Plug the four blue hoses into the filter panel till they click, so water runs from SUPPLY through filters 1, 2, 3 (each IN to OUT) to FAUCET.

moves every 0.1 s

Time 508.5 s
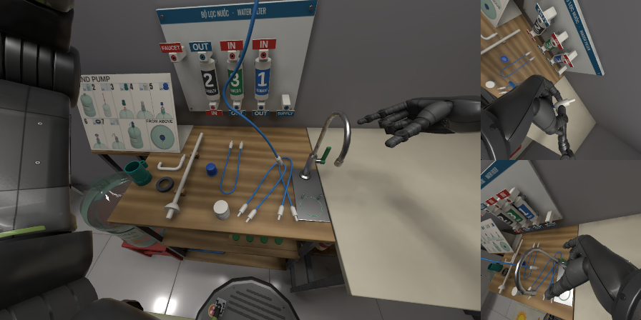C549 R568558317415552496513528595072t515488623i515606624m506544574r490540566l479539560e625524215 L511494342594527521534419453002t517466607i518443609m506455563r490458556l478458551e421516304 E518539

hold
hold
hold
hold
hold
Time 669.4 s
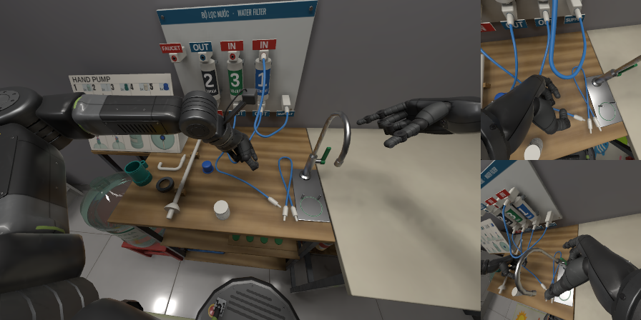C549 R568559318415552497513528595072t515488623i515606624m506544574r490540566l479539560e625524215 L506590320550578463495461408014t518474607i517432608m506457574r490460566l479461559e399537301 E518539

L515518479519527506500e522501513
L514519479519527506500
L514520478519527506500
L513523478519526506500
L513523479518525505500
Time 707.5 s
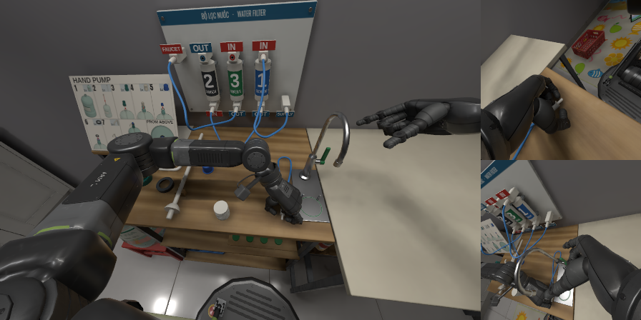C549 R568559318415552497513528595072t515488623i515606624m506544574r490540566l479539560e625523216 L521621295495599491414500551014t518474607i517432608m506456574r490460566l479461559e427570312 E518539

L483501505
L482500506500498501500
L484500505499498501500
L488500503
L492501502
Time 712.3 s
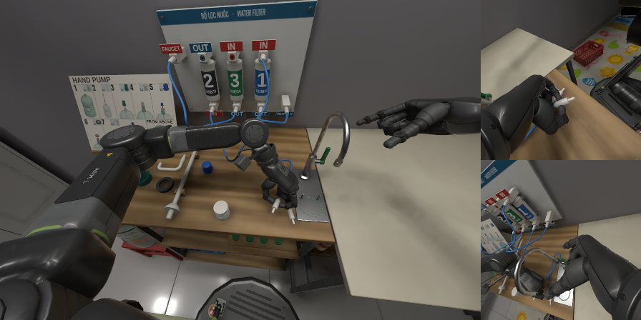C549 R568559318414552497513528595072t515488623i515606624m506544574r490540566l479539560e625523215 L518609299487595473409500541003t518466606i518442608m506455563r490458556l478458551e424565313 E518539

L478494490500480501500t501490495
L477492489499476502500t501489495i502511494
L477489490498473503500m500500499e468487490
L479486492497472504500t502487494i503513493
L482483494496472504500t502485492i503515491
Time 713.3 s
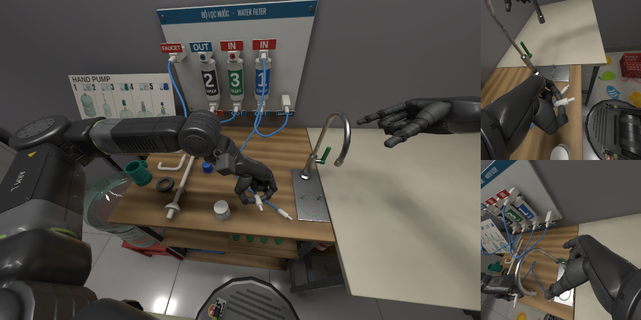C549 R568559318415552497513528595072t515488623i515606624m506544574r490540566l479539560e625523215 L504593294504591460409487462002t517466606i519443608m506455562r490457556l478458551e400551303 E518539

L501463506490475510500t502490496i501511494e514473506
L503461508489475509500
L504459509488475508500m500500501l500500501
L505458511488476508500t501489495
L506456512487476507500
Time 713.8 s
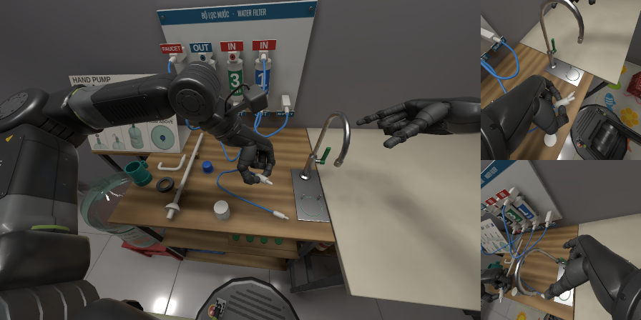C549 R568559318415552497513528595072t515488623i515606624m506544574r490540566l479539560e625523216 L506574298511584446434466434003t518467607i518443608m506454562r490457555l478458551e404538305 E518539

L506457514487476506500l501500500
L506457515486476505500t502489494
Re497501516 L506458516486476504500e518480502
L505458517486476503500
L504460518486475502500
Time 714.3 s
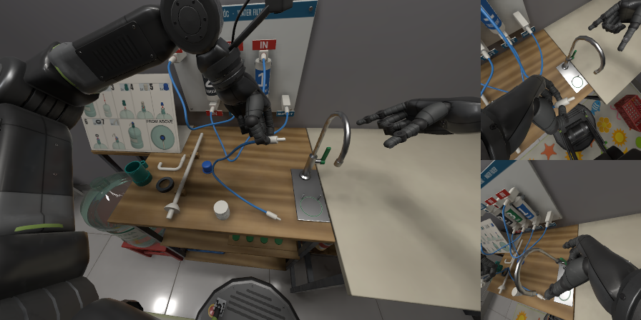C549 R568559318415552496513528595072t515488623i515606624m506544574r490540566l479539560e625523215 L509553306528572436465445424003t518467606i518443608m506454562r490457555l478458551e409527304 E518539

L503461519486475501500
L502464520486475500500
L501467521487476500500
L498471521487476499500
L496475522487475499500
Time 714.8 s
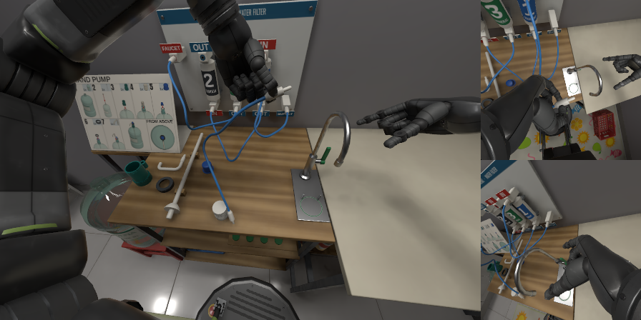C549 R568559318415552497513528595072t515488623i515606624m506544574r490540566l479539560e625523215 L511536316553558438496429430003t518467606i518443608m506454562r490457555l478458551e412520303 E518539

L492479523488474498500e504494499
L490483523488474498500e503495499
L487488523489474498500e500498499
L486493524489474499500e500501500
L484497524489474499500
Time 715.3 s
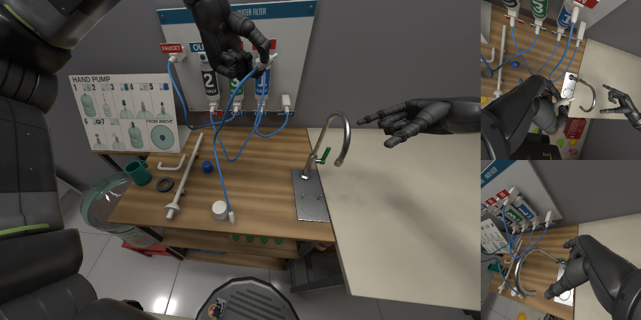C549 R568559318415552497513528595072t515488623i515606624m506544574r490540566l479539560e625523215 L508528328577545456519416448003t518467606i518443608m506454562r490457555l478458551e409518300 E518539

L483499524490473499500
L483502522490473498500
L483504522491473498500
L483507522491473498500
L483509524491474497500
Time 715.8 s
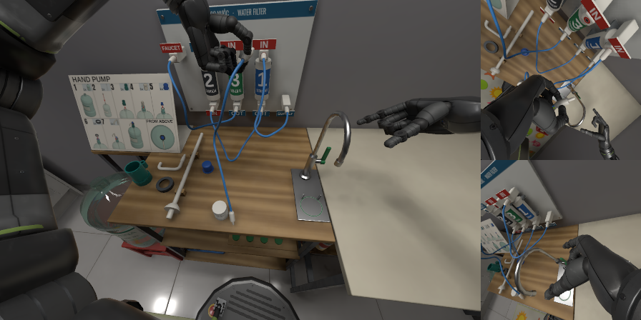C549 R568559318415552497513528595072t515488623i515606624m506544574r490540566l479539560e625523215 L501528340592538487534409475003t518467606i518443608m506454562r490457555l478458551e404519297 E518539

L481513529490475496500e499508503
L479516535489477494500e502509506
L480518541490481492500
L484518544491486490500
L489518542494491491500
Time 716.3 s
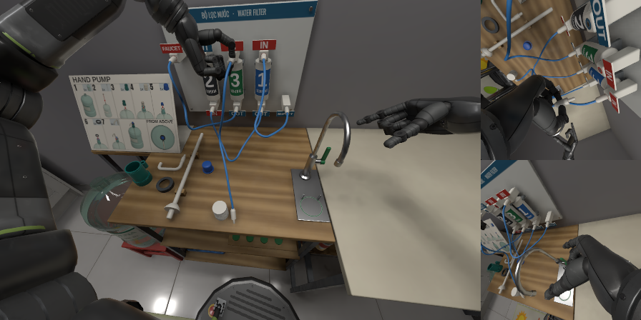C549 R568559318415552497513528595072t515488623i515606624m506544574r490540566l479539560e625523215 L492535359595528513528404501003t518466606i518443608m506454562r490457555l478458551e400524298 E518539

L494514536497496493500
L498510527499498496500t501488494i502512492
L499507519t501489495i502511493
L500504509
Li497511493
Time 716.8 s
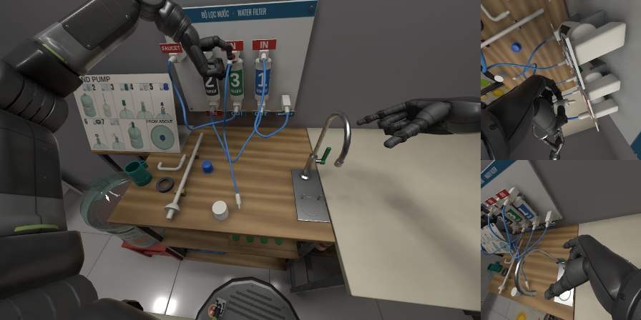C549 R568559317415552497513528595072t515488623i515606624m506544574r490540566l479539560e625523215 L491539372596522516522402505002t516466606i518443608m506454562r490457555l478458551e404527301 E518539

hold
L499500498
hold
L499500498
hold
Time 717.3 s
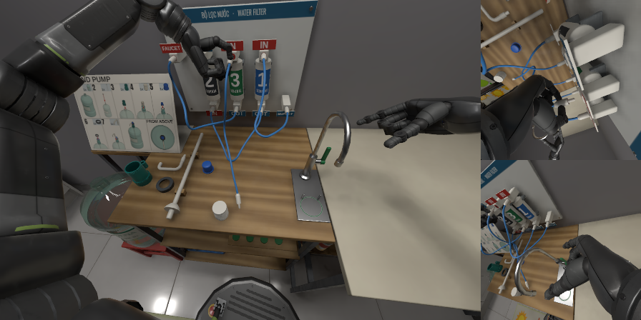C549 R568559318415552497513528595072t515488623i515606624m506544574r490540566l479539560e625523215 L491539372596522516522402505003t517466606i518443608m506454562r490457555l478458551e404527301 E518539

hold
hold
hold
L500500497
Lt503489495i502511494
hold
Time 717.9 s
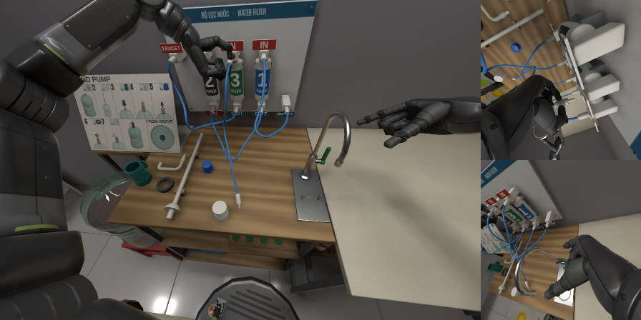C549 R568559318415552497513528595072t515488623i515606624m506544574r490540566l479539560e625523215 L491539372596522516522402505003t517466606i519443608m506454562r490457555l478458551e404527301 E518539

hold
Lt503487493i503513492
Lt502489495i502511494
Lt502489495
hold
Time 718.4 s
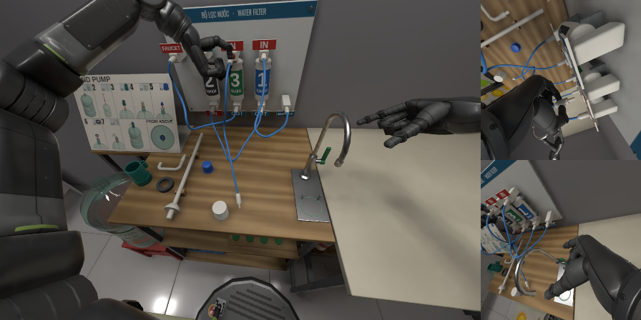C549 R568559318415552497513528595072t515488623i515606624m506544574r490540566l479539560e625523215 L491539372596522516522402505003t518466606i518443608m506454562r490457555l478458551e404527301 E518539

hold
hold
hold
hold
hold
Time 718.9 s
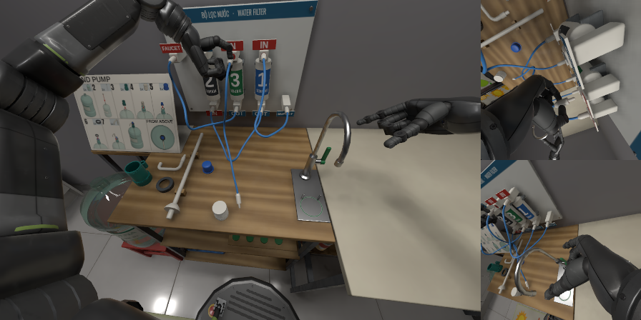C549 R568559318415552497513528595072t515488623i515606624m506544574r490540566l479539560e625523215 L491539372596522516522402505003t518466606i518443608m506454562r490457555l478458551e404527301 E518539

hold
hold
hold
hold
hold
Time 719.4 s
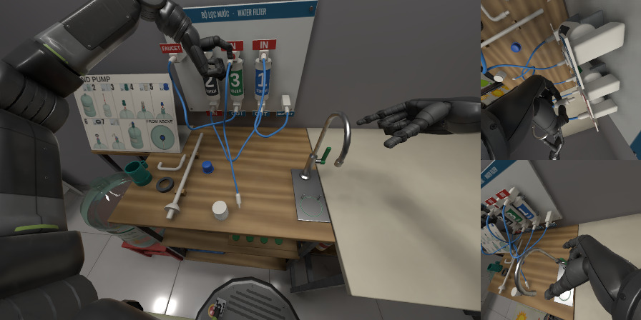C549 R568559318415552497513528595072t515488623i515606624m506544574r490540566l479539560e625523215 L491539372596522516522402505003t518466606i518443608m506454562r490457555l478458551e404527301 E518539

hold
hold
hold
hold
hold
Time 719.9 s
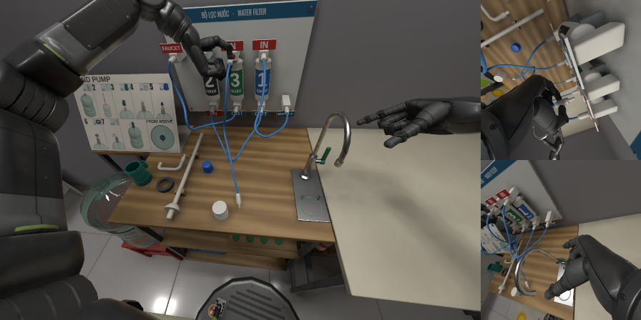C549 R568559318415552497513528595072t515488623i515606624m506544574r490540566l479539560e625523215 L491539372596522516522402505003t518466606i518443608m506454562r490457555l478458551e404527301 E518539

hold
hold
hold
hold
hold
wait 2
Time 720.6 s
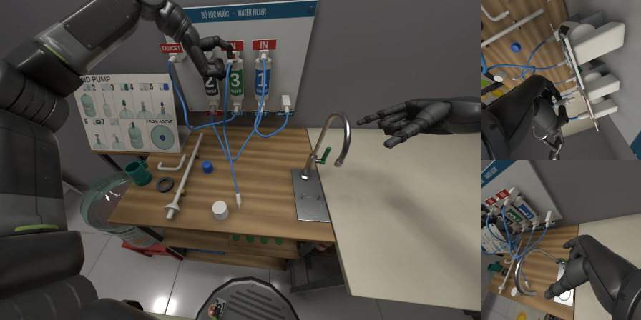C549 R568559318415552497513528595072t515488623i515606624m506544574r490540566l479539560e625523215 L491539372596522516522402505003t518466606i518443608m506454562r490457555l478458551e404527301 E518539

hold
hold
hold
hold
hold
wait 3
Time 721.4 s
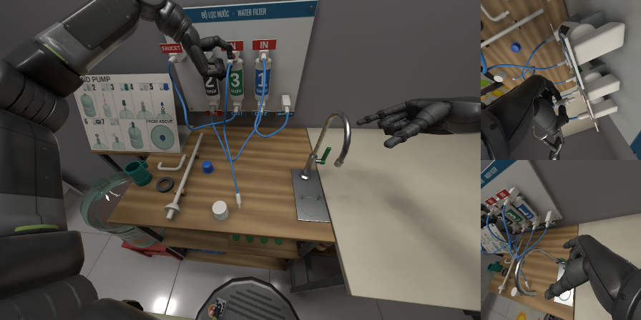C549 R568559318415552497513528595072t515488623i515606624m506544574r490540566l479539560e625523215 L491539372596522516522402505003t518466606i518443608m506454562r490457555l478458551e404527301 E518539

hold
hold
hold
hold
hold
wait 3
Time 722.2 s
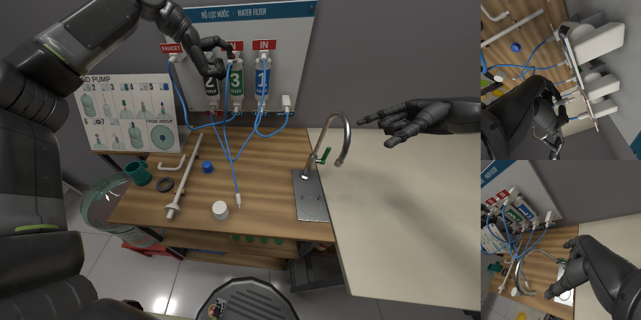C549 R568559318415552497513528595072t515488623i515606624m506544574r490540566l479539560e625523215 L491539372596522516522402505003t518466606i518443608m506454562r490457555l478458551e404527301 E518539

hold
hold
hold
hold
hold
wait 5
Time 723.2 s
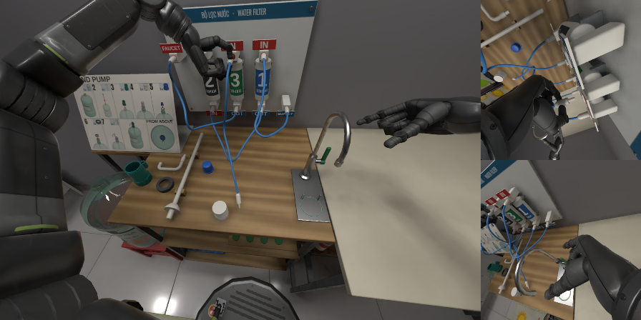C549 R568559318415552497513528595072t515488623i515606624m506544574r490540566l479539560e625523215 L491539372596522516522402505003t518466606i518443608m506454562r490457555l478458551e404527301 E518539

hold
hold
hold
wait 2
L500501502497502500500
L501501506495503501500
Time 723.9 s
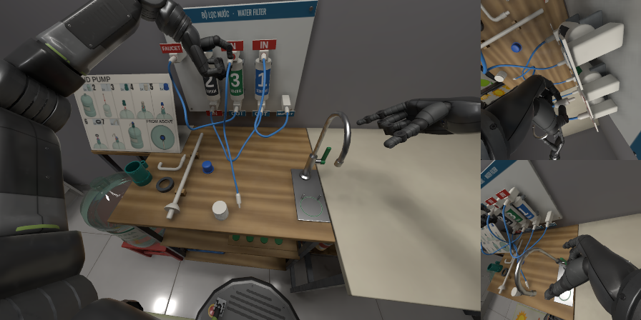C549 R568559318415552497513528595072t515488623i515606624m506544574r490540566l479539560e625523215 L491539373596523515522403506003t518466606i518443608m506454562r490457555l478458551e405527302 E518539

hold
L501501501498501500500
hold
hold
hold
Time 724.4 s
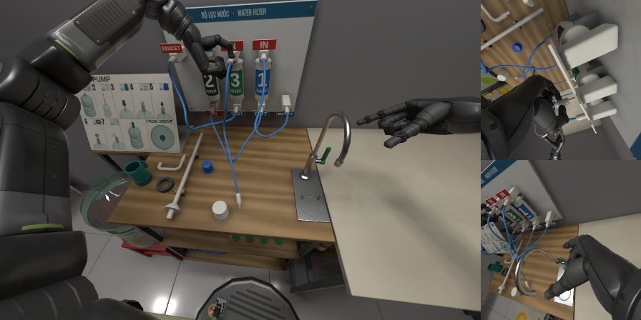C549 R568559317415552497513528595072t515488623i515606624m506544574r490540566l479539560e625523215 L491539374596523512522403509003t518466606i518443608m506454562r490457555l478458551e408527304 E518539

hold
L500501498
hold
hold
hold
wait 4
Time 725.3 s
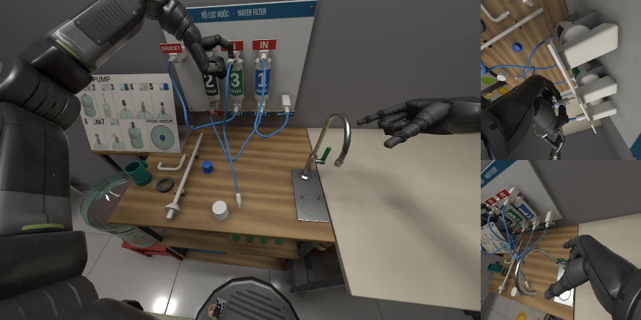C549 R568559317415552497513528595072t515488623i515606624m506544574r490540566l479539560e625523215 L491540374596523512522403509003t518466606i518443608m506454562r490457555l478458551e408527304 E518539

hold
hold
hold
hold
hold
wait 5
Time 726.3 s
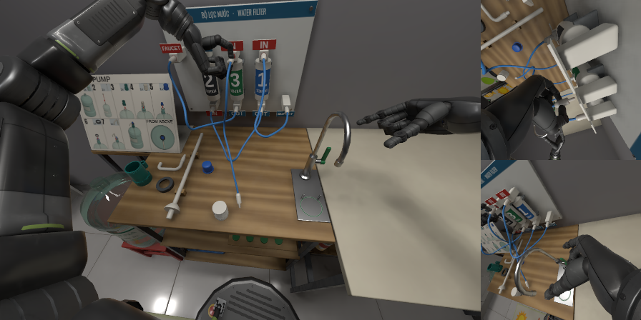C549 R568559317415552497513528595072t515488623i515606624m506544574r490540566l479539560e625523215 L491540374596523512522403509003t518466606i518443608m506454562r490457555l478458551e408527304 E518539

hold
L500501499
L501501500
L501501502
L501501503
L500501504
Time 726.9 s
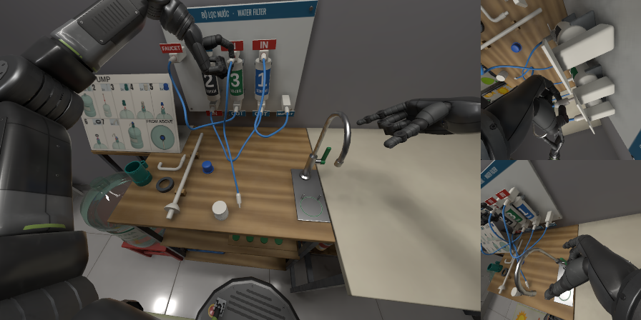C549 R568559318415552497513528595072t515488623i515606624m506544574r490540566l479539560e625523215 L492540375596523512522403509003t518466606i518443608m506454562r490457555l478458551e409527304 E518539

L499501504
L499500504
L498500505t503487494i503514491
Lt503485493i503516490r500500501
Lt503483491i504517488
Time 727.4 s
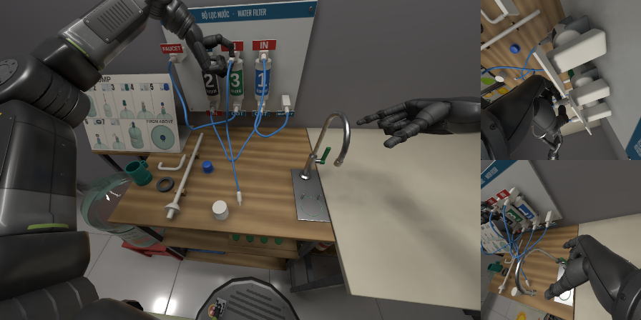C549 R568559318415552497513528595072t515488623i515606624m506544574r490540566l479539560e625523216 L492540378596523512522403509003t518466606i518443608m506454562r490457555l478458551e412527306 E518539

Lt503481489i504519486
Lt504479488i505521484
Lt504478487
hold
hold
Lt502489495i502512493
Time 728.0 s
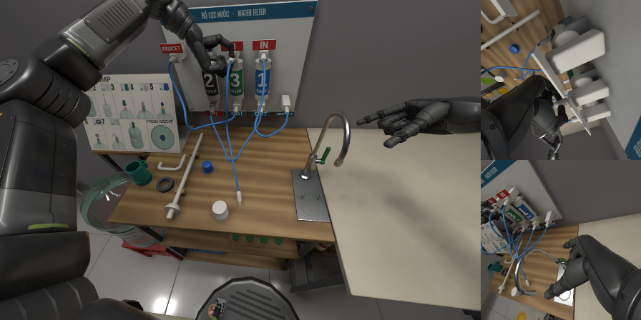C549 R568559318415552497513528595072t515488623i515606624m506544574r490540566l479539560e625523216 L492540378596523512522403509002t517465606i519443607m506454562r490457556l478458551e412527306 E518539

Lt500501500i500501500
Li499500500
Lt500502500i498499500
Lt500502500i499499499
Lt501503500i500499499
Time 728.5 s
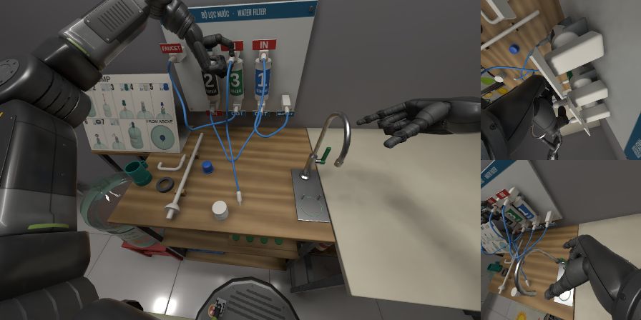C549 R568559318415552496513528595072t515488623i515606624m506544574r490540566l479539560e625523215 L492540378596523513522403509006t517468606i518440608m506454562r490457556l478458551e412527305 E518539

Li500499499
Li500499499
L499500496t500499500
L500500495
L499500493
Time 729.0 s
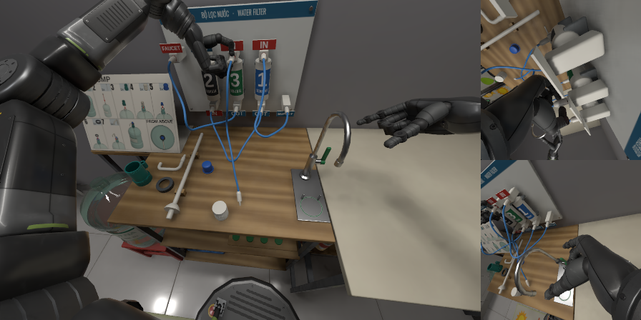C549 R568559317415552497513528595072t515488623i515606624m506544574r490540566l479539560e625523215 L492540378596523513522403509008t518469606i518438607m506454562r490457556l478458551e412527305 E518539

L499500489
L498500488i500501501e508499503
L498500489
hold
Li500498500m500501503r500502502l500501502
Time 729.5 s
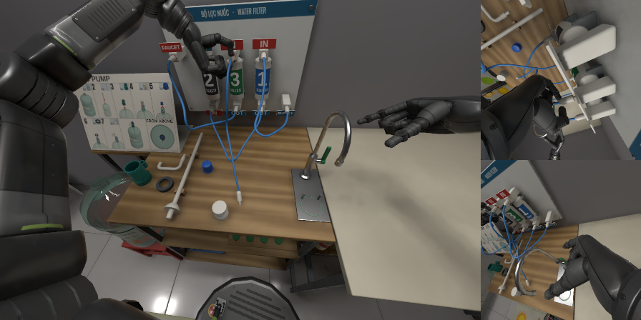C549 R568558317415552497513528595072t515488623i515606624m506544574r490540566l479539560e625523215 L491539374596523513522403509007t518469606i518439608m506454562r490457556l478458551e408526303 E518539

Lm500501505r500502503l500502504
Lm500501505r500502503
L499501497m500501505r500502503l500500503
Lm500501505r500502503l500500503
Lm500500505r500502503
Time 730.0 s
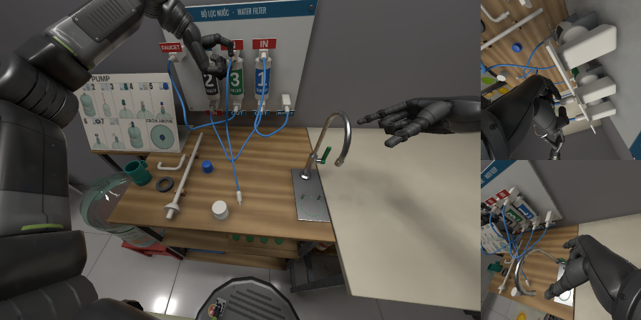C549 R568559317415552497513528595072t515488623i515606624m506544574r490540566l479539560e625523215 L491539374596523512522403509007t518469606i518437608m506457571r490461562l478460556e408526303 E518539

Lr500500502
Lt500497500i500504500m500500502r500499504l501501503
Lt500495500i500505500
Li501505500m500500501
Li501505500
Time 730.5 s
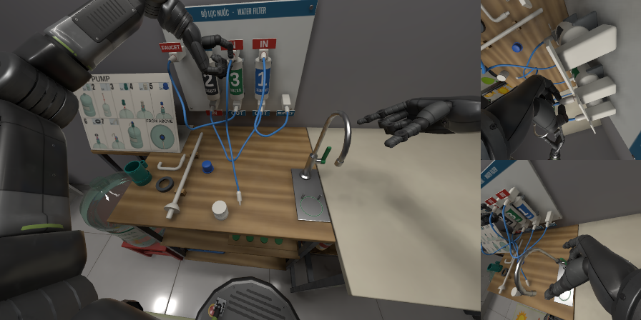C549 R568559317415552497513528595072t515488623i515606624m506544574r490540566l479539560e625523215 L491539374596523512522403509001t518465606i518441608m506457574r490460566l479461560e408526303 E518539

Lt500501500i500500499
Lt501496496i501507495m500500499r500500499l500500499
Lt502488492i503514491m500500497r500500497l501500497
Lt502482489i504519488
Lt502481489i504519489m500500497r500500497l501499497
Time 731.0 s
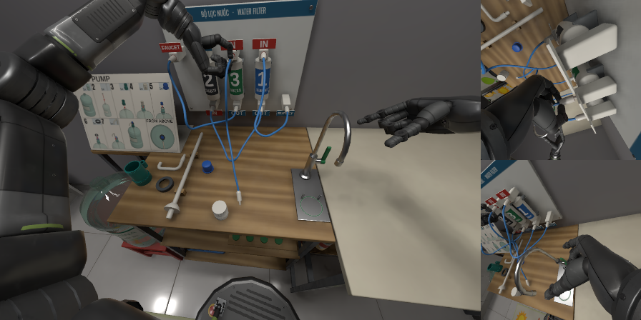C549 R568559317415552497513528595072t515488623i515606624m506544574r490540566l479539560e625523215 L491539374596523512522403509000t518464605i519445606m506456571r490460563l479461557e408526303 E518539

Lt503479487i505520487m500500497r500500497
Lt503479486m500500497r500500497l500500498
Lm500500497r500500497l500500498
Lt503478485i504520486m500500497r500500497l500500498
L499501502
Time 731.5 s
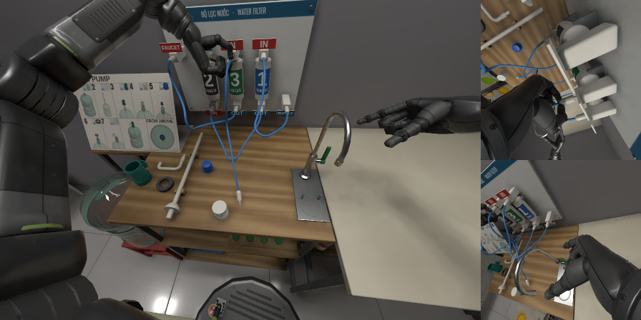C549 R568559317415552497513528595072t515488623i515606624m506544574r490540566l479539560e625523215 L491539374596523512522403509000t517463606i519445607m506456566r491460559l479460553e408526303 E518539

L499501505501499500500i505521486m500500497r500499498l500499498
L499500508
L498500510501498499500
L499500512501498499500t504478485m500499499r499499499l500499499
L499500513
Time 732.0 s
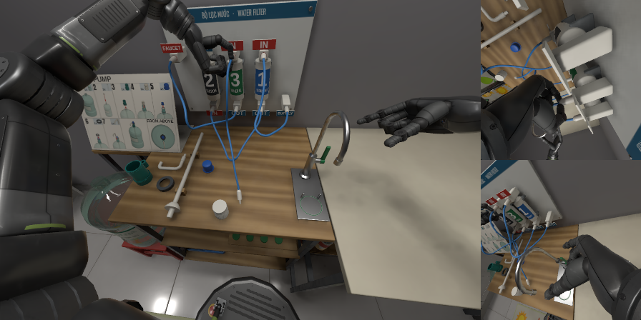C549 R568559318415552497513528595072t515488623i515606624m506544574r490540566l479539560e625523217 L492539377596523513522403509000t516462606i519444608m506456563r490459557l478459551e410526305 E518539

L499500510
L498499509i505523484m500499499r500498499
hold
hold
hold
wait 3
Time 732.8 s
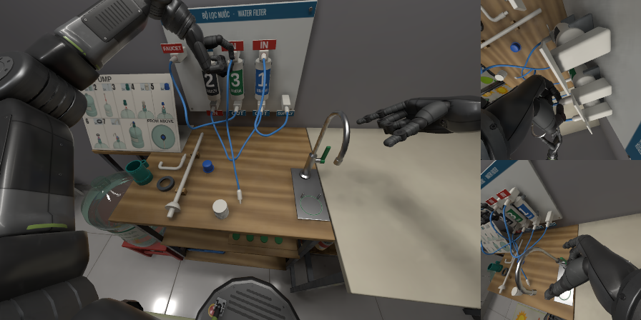C549 R568559318415552497513528595072t515488623i515606624m506544574r490540566l479539560e625523217 L492539378596523514522403509000t515462606i519444608m506455562r490457556l478458551e411526306 E518539

hold
L498500505501500500500i505522485
L498500501501501500500t505487493i503514491m500501503r500501502l500501501
L498501499t503501498i500499497m500502507r500501504l501501503
L499501497500502500500t502510501i499489500m500502511r500502508l501502507
L498501497t502512502i499488500r500501505l500501504
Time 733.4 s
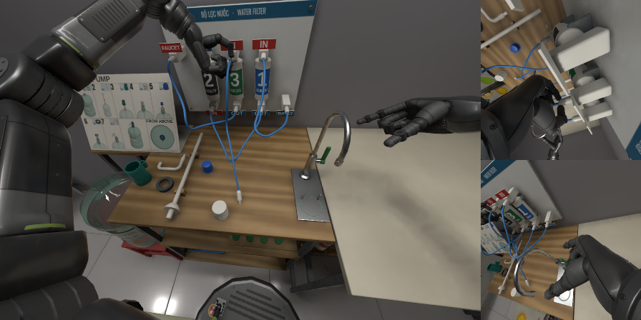C549 R568559318415552496513528595072t515488623i515606624m506544574r490540566l479539560e625523216 L492539376596523513522403509006t517468606i518438607m507457572r490459562l479460556e410526304 E518539

L498500495t502511502i499490501
L495498493500503501500t500505500i499497500r500500502l500500502
L492498491500506502500t500500499
L487498490500511504500r500500502
L484500486500516506500r500500502l500500501
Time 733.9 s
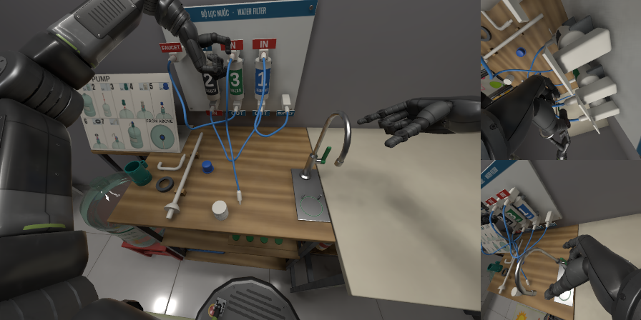C549 R568558317415552497513528595072t515488623i515606624m506544574r490540566l479539560e625523215 L488539374596527503526404507015t517474606i517432607m506457574r490459565l478460559e410526304 E518539

L480502478501521510500
L479505468504525513500
L484511457507527515500e504495499
L490518447509528516500
L498526443509527515500
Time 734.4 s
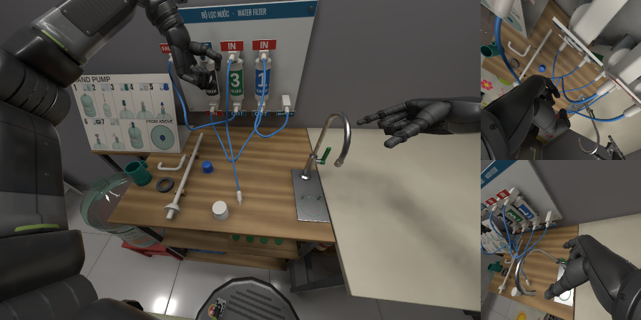C549 R568559317415552496513528595072t515488623i515606624m506544574r490540566l479539560e625523215 L481544355583548470545412484014t517474606i517432607m506457574r490459566l478460559e407524302 E518539

L504533441510528514500
L509538444509528513500
L513541446509529512500e506507506
L516543449508530511500e511505508
L517543452507531510500
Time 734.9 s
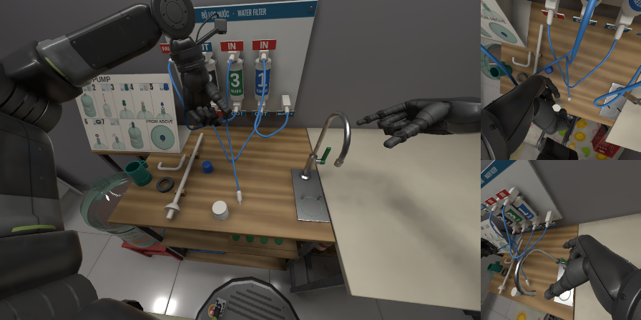C549 R568559318415552496513528595072t515488623i515606624m506544574r490540566l479539560e625523215 L485563330551568447546426450014t517474606i517432607m506457574r490459566l478460559e402526300 E518539

L517542457506531509500
L516540462506531509500
L515537469505531509500
L514534473504532509500
L512529479503532508500e537505516
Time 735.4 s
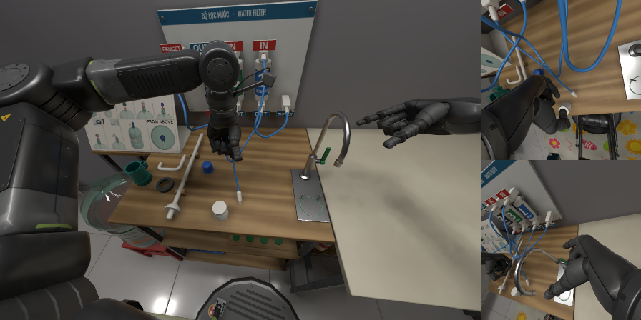C549 R568559318415552497513528595072t515488623i515606624m506544574r490540566l479539560e625523216 L491581314510577437524437426014t517474606i517432607m506457574r490459566l478460559e412529306 E518539

L510526482503532508500
L508522486503531507500
L507520488503532507500
L506519490504532506500
L506518491504532506500
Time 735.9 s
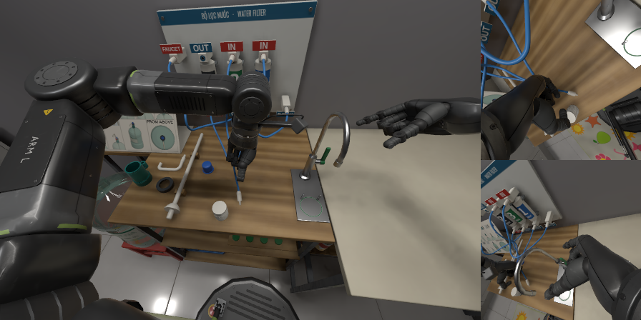C549 R568559318415552497513528595072t515488623i515606624m506544574r490540566l479539560e625523215 L493591309470579447490442419014t517474606i517432607m506457574r490459566l478460559e424530310 E518539

L505518492505532505500e525504506
L505518493505532505500e524504505
L504518494506532504500
L503518494506532503500
L501520495506531502500
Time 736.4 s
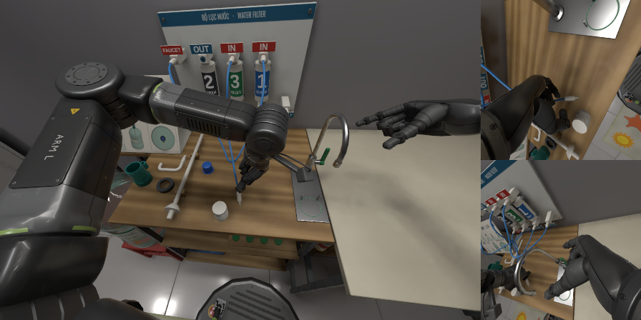C549 R568560318415552497513528595072t515488623i515606624m506544574r490540566l479539560e625523216 L495600309443579477454446429014t517474606i517432607m506457574r490459566l478460559e433531313 E518539

L500520496506529501500
L498521497505525500500
L497521498505521499500
L495521499503512499500
L495520499
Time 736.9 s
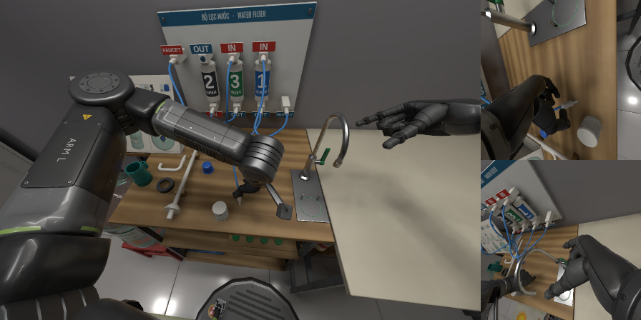C549 R568560318415552497513528595072t515488623i515606624m506544574r490540566l479539560e625523216 L494609309439579503433450445014t517474606i517432607m506457574r490459566l478460559e433536314 E518539

L496514499500501500500
hold
hold
hold
L499500499
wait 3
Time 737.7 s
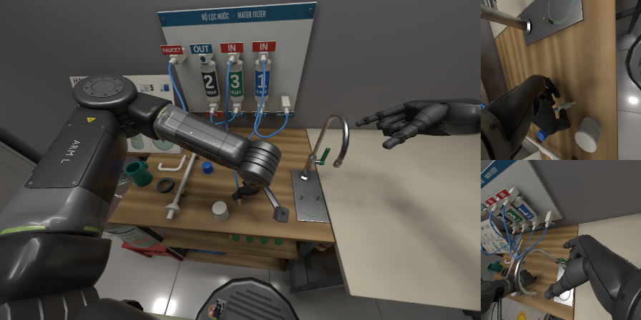C549 R568560318415552497513528595072t515488623i515606624m506544574r490540566l479539560e625523216 L493612309439579503433450445014t517474606i517432607m506457574r490459566l478460559e433538314 E518539

L496505499503501500500
L493509500505502500500e500504501
L490511502
L489509504
L491507504501500499500
